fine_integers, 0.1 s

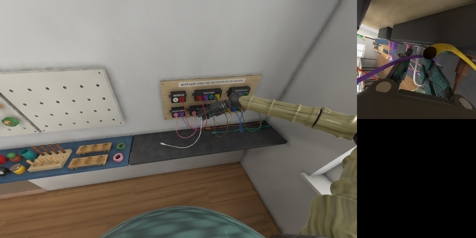R 748 -254 924, 27 74 -62, 1 -65 -76, 30. Base. Camera 134 -12 1435, 76 -10 -65, -13 -99 0
74765,-25374,92401,-22565,1309,-3098,2968,0,0,0

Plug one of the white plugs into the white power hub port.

74285,-25386,92481,-22596,1290,-3037,2973,-20,0,-5
